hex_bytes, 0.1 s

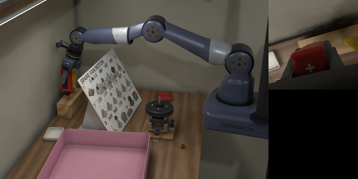R -317 740 1768, -35 93 7, 21 1 98, 42. Base. Camera 912, 0 41 91, 100 0 0

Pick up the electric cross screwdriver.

800800800800800800B5D800800800
